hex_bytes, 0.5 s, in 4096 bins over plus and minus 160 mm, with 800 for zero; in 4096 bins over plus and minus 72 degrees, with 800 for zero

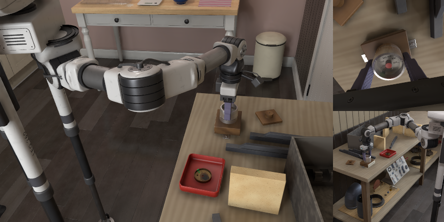R 164 625 827, 0 100 -1, -31 -1 -95, 58. Base. Camera 1489, -4 59 80, 100 7 0

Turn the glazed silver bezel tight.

8008068038067F7E5A913800800800
